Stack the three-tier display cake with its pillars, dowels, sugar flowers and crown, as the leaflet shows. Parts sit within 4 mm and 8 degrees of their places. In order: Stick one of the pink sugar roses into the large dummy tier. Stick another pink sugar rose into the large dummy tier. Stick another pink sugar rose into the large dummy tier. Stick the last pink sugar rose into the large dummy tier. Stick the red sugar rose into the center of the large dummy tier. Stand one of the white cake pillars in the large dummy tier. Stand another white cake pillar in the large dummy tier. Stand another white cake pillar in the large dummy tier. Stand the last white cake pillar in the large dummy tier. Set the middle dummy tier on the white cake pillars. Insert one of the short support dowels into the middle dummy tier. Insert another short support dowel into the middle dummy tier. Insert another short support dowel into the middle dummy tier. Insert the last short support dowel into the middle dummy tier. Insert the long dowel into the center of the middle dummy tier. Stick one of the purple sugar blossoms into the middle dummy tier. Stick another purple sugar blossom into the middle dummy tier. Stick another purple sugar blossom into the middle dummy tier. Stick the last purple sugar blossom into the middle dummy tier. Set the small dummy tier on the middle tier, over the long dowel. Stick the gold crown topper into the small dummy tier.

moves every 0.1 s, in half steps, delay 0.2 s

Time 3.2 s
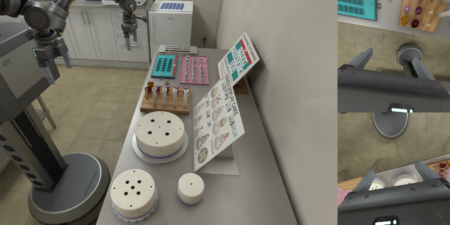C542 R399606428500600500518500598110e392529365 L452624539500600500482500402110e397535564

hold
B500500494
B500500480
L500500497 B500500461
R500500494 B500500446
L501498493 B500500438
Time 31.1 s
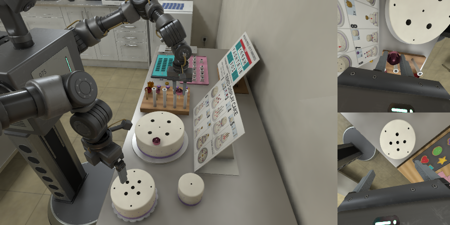C542 R458638340500600500581500442110e419550296 L517646441500600500402500518033e481560489

L499546391
L499550411
L500550441
L502538470
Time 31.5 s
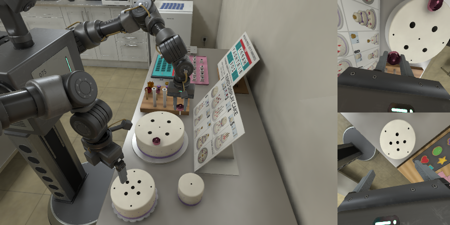C542 R458638340500600500581500442110e419550296 L517653422500600500402500518033e482568469

L500520492
hold
hold
hold
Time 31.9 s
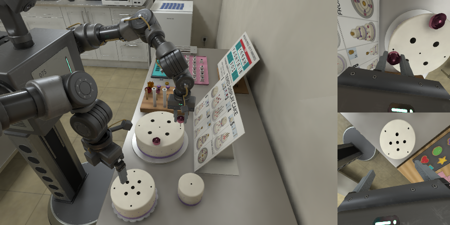C542 R458638340500600500581500442110e419550296 L517660417500600500402500518033e482572465

L500508497
L501516499e500504497
L501522499
L500522500
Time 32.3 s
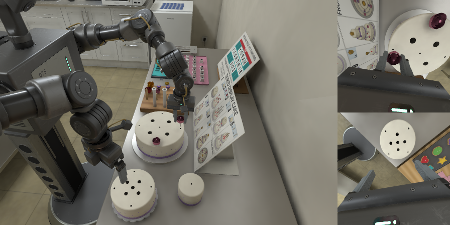C542 R458638340500600500581500442110e419550296 L517660416500600500402500518033e482573465

L500528500
L500534500
L500538500
L500536500
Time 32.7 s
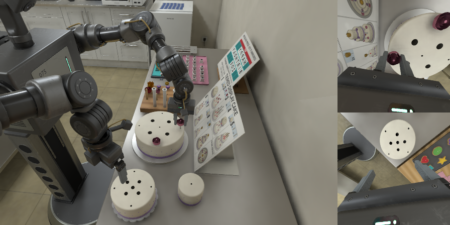C542 R458638340500600500581500442110e419550296 L517666416500600500402500518033e483576464

L499524501
hold
L499502499
hold
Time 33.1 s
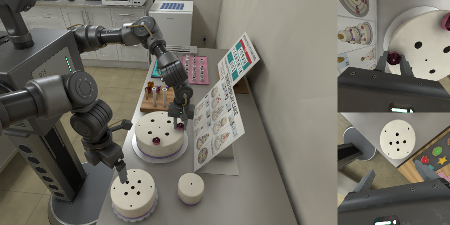C542 R458638340500600500581500442110e419550296 L517671416500600500402500518033e483579464

hold
L499500499499500501509
hold
hold
hold
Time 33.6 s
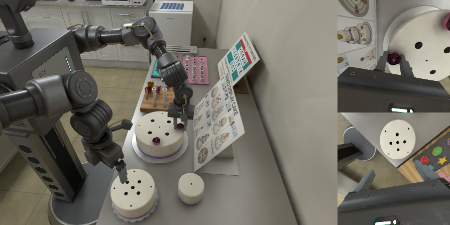C542 R458638340500600500581500442110e419550296 L517671416500600500402500518035e483579464

hold
hold
L501488501
L501470501
L500448503
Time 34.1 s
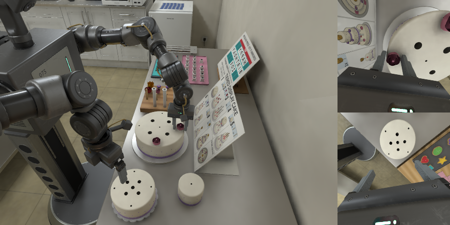C542 R458638340500600500581500442110e419550296 L517670416499600500402500518042e483579464

L497438506
L490438527
L483444559
L474454590e504448603
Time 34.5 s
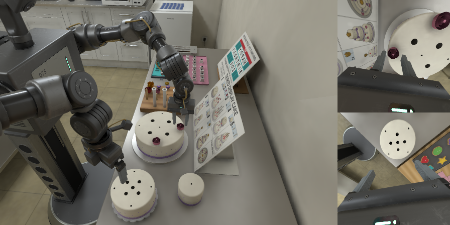C542 R458638340500600500581500442110e419550296 L516660418500600500402500518042e482572467

L468464610
L464474617
L464480620
L463488621
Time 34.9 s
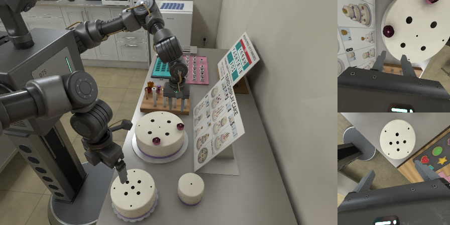C542 R458638340500600500581500442110e419550296 L511653436500600499402500518042e483564488

L463494621
L463498624e472488620
L463502621
L463508621
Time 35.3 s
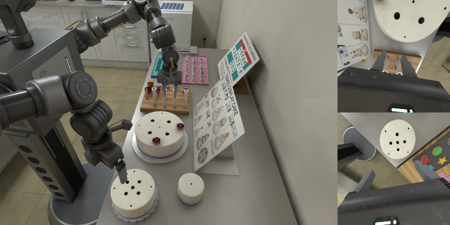C542 R458638340500600500581500442110e419550296 L504651458500600499402500518042e479562512

L463514621
L464520620
L464526617
L464538614e449530602
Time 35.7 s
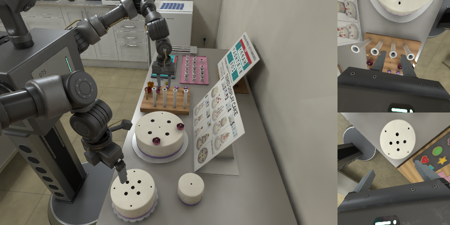C542 R458638340500600500581500442110e419550296 L497653481500600499402500518042e471563533

L465550610e450536589
L470566597
L476582580
L484586555
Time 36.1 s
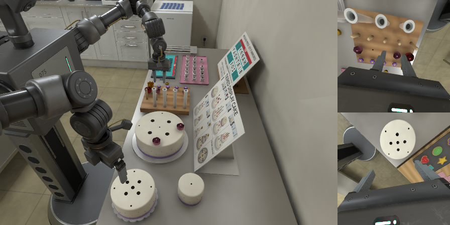C542 R458638340500600500581500442110e419550296 L490662501500600499402500518042e462570551

L491576528
L497552508
hold
L500506500
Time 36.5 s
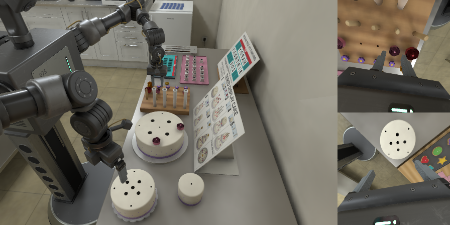C542 R458638340500600500581500442110e419550296 L488676509499600499402499518042e460580555

hold
hold
L500516500
L499532499e504530504
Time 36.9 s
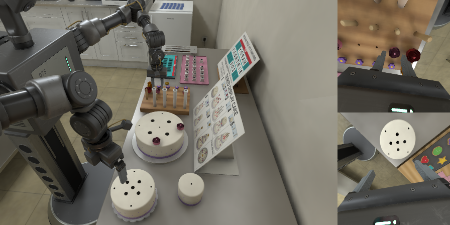C542 R458638340500600500581500442110e419550296 L488677509500600500402500518042e460580555

L497544500e506544503
L500542500e504540504
L500528500501500499500
L500512500
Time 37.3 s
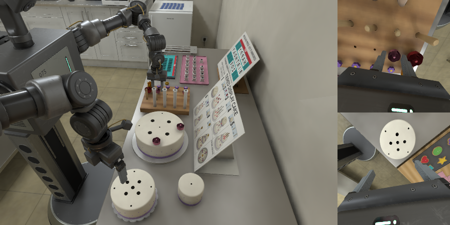C542 R458638340500600500581500442110e419550296 L488685509499600500402499518042e461587556

hold
hold
hold
L500500500500500500497
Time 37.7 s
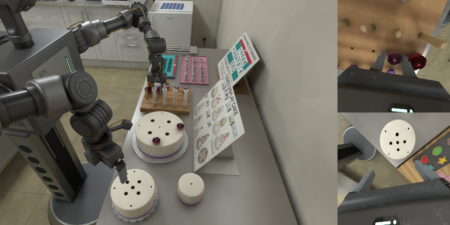C542 R458638340500600500581500442110e419550296 L488686509500600500402500518042e462588555

hold
L499500499500500500497
hold
L500500500500500500497
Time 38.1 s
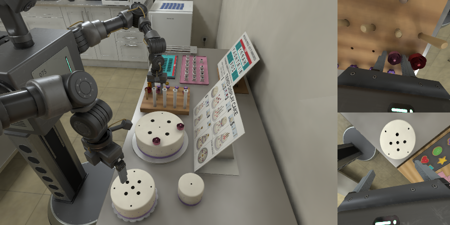C542 R458638340500600500581500442110e419550296 L488686509500600500402500518036e462588555

hold
L500500500500500500497
hold
L500500500500500500497
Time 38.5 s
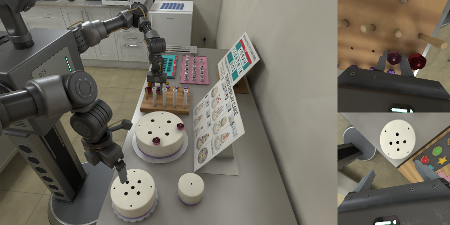C542 R458638340500600500581500442110e419550296 L488686509500600500402500518033e462588555

hold
L500488500
L500470500
L500444500
L499422499
L497404491
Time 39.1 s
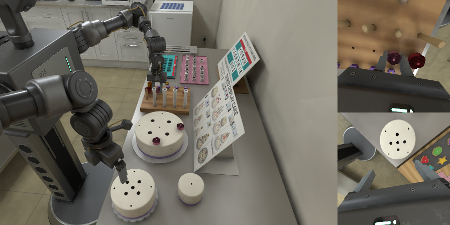C542 R458638340500600500581500442110e419550296 L488682509500600500402500518033e461585556

L496392482e486436500
L492390466e494418480
L488396445e504410462
L482410422
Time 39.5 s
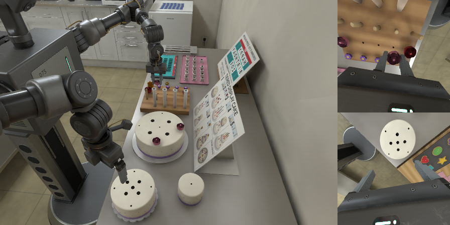C542 R458638340500600500581500442110e419550296 L487665507500600500402500518033e458574556

L478426407
L475444395e530428417
L474460388e532432407
L474476385e534444401
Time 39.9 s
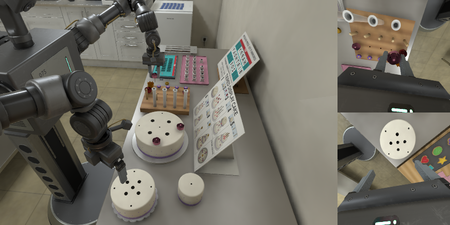C542 R458638340500600500581500442110e419550296 L484648492500600500402500518033e463560544

L472486381e540466396
L472496381e540476393
L472504381e539486388
L472512381e535494384
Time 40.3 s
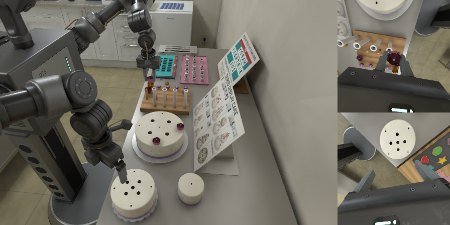C542 R458638340500600500581500442110e419550296 L479644471500600501402500518033e470552524

L472516381
L471524382
L472530384
L474538388
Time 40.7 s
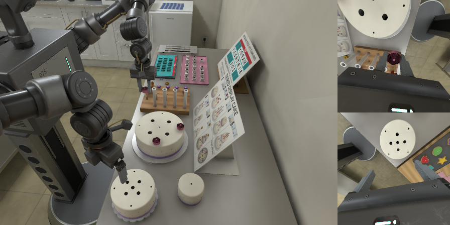C542 R458638340500600500581500442110e419550296 L474646448500600501402500518033e476552501

L477546394497500500500
L481548415
L486548443
L492536472
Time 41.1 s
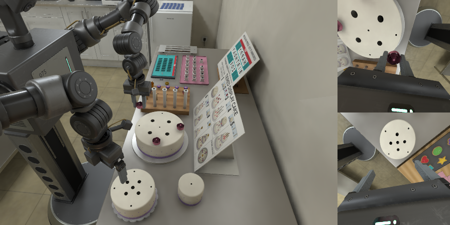C542 R458638340500600500581500442110e419550296 L470653427500600500402500518033e480558480

L497522491
hold
hold
L500498500
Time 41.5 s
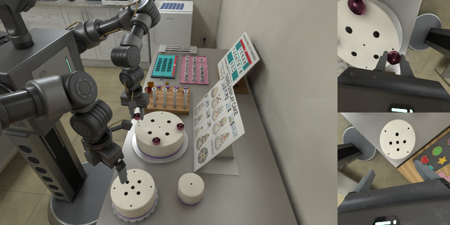C542 R458638340500600500581500442110e419550296 L469659422500600500402500518033e481562476

hold
hold
L500508500
L500518500
L500522500
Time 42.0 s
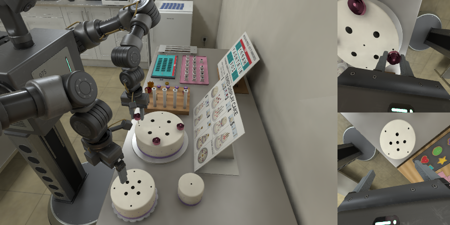C542 R458638340500600500581500442110e419550296 L469659422500600500402500518033e481562476

L500522500
L500526500
L500534500
L500538500
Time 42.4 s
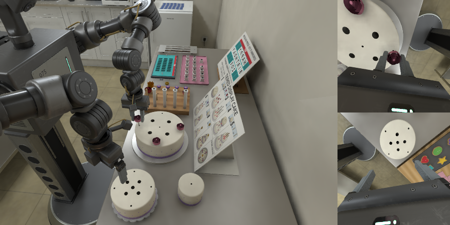C542 R458638340500600500581500442110e419550296 L469663422500600500402500518033e482566475

L500536500
L500524500
hold
hold
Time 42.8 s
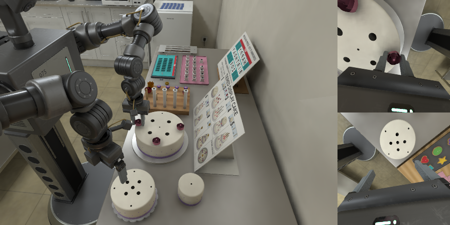C542 R458638340500600500581500442110e419550296 L469670422500600500402500518033e483571473

hold
L500500500500500500509
hold
hold
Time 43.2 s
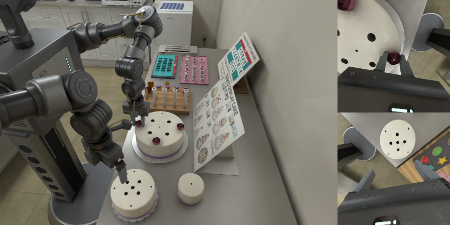C542 R458638340500600500581500442110e419550296 L469671422500600500402500518041e483571473

hold
L500496500
L500478500
L500458500
L503440506
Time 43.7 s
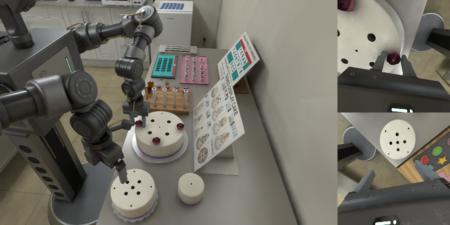C542 R458638340500600500581500442110e419550296 L469670422500600500402500518042e483570474

L508436514e486446528
L528440540
L551450565
L569462589
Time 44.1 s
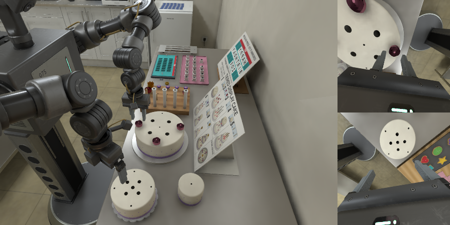C542 R458638340500600500581500442110e419550296 L471658424500600499402500518042e481561479

L576470599
L577478604e490488603
L579484602e487492598
L580490604e485498588
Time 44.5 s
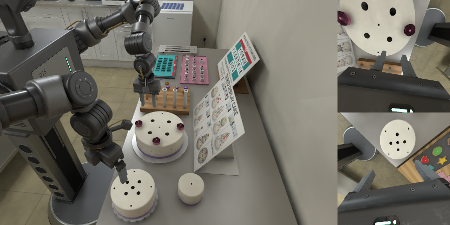C542 R458638340500600500581500442110e419550296 L484652442500600499402500518042e480558499

L580496604
L580500604
L580506604
L580510604
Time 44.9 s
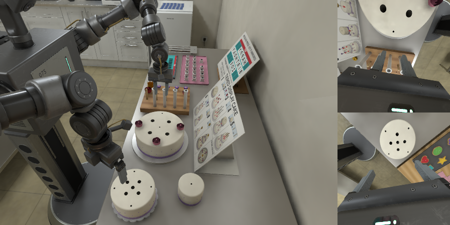C542 R458638340500600500581500442110e419550296 L499651461500600499402500518042e477559515

L577516604e490516547
L579524602e493516535
L577530598e500532531
L574542595e507548527
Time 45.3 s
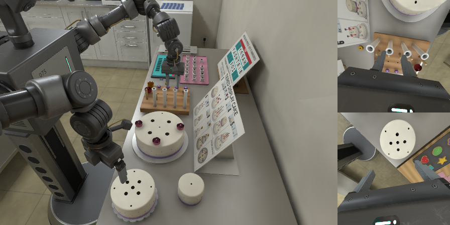C542 R458638340500600500581500442110e419550296 L513654481499600499402500518042e475562525

L570556591501500499500e513560521
L562574580e517574514
L549586564e520574503
L531586540e517566497
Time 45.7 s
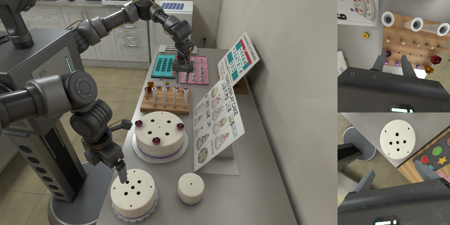C542 R458638340500600500581500442110e419550296 L526663498499600499402500518042e477572529

L515570518e513552496
L506540503
L501516499
hold
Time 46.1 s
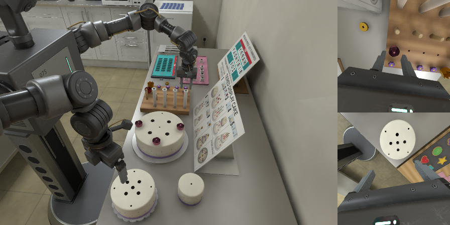C542 R458638340500600500581500442110e419550296 L530677504499600500402499518042e479583529

hold
hold
L499516499
L499532499
L497544500
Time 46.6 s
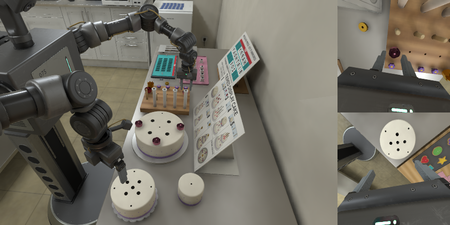C542 R458638340500600500581500442110e419550296 L530678504500600500402500518042e479583529

L500542500
L500528500
hold
L499502499
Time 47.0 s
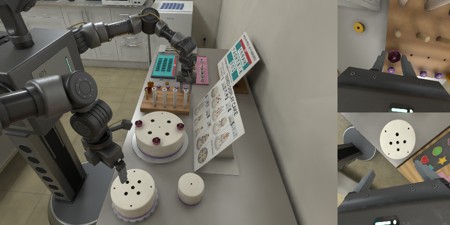C542 R458638340500600500581500442110e419550296 L530685504500600500402500518042e480588528

hold
hold
L501500501500500500497
hold
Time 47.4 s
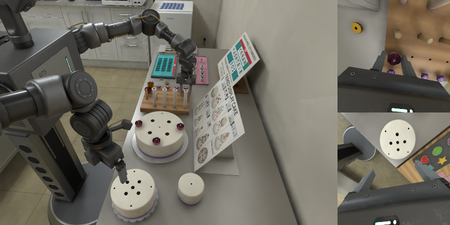C542 R458638340500600500581500442110e419550296 L530685504500600500402500518042e480589528

hold
L499500499500500500497
hold
L499500499500500500497
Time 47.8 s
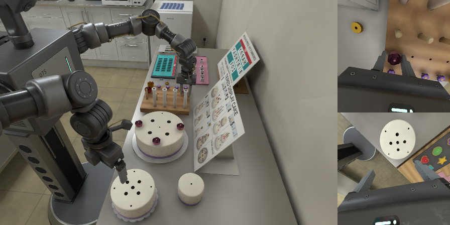C542 R458638340500600500581500442110e419550296 L530686504500600500402500518036e480589528

hold
L500500500500500500497
hold
L500500500500500500497
L500488500
L500468500
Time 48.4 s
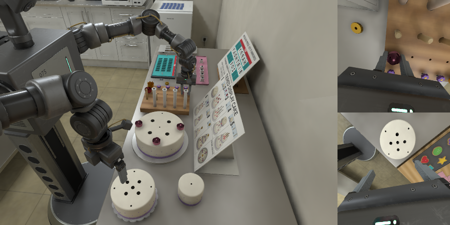C542 R458638340500600500581500442110e419550296 L530686504500600500402500518033e480589528

L500440500
L499416499
L493398490
L487388479
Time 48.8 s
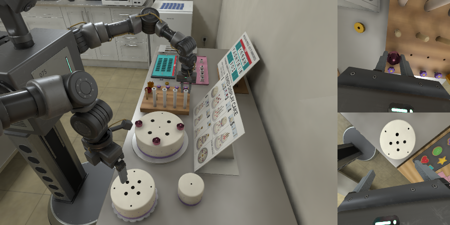C542 R458638340500600500581500442110e419550296 L530679504500600500402500518033e479583529

L478388463e484428496
L466398446e486428486
L457414428e487428476
L448432411e490440470
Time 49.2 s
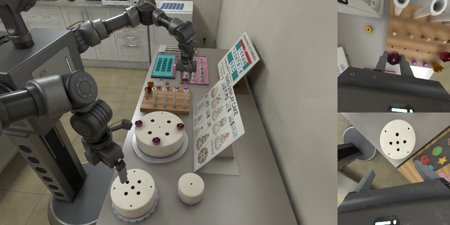C542 R458638340500600500581500442110e419550296 L527658499501600500402501518033e476570529

L441450401e496452465
L438468395e499458456
L436484392e505466448
L437500391e510480442
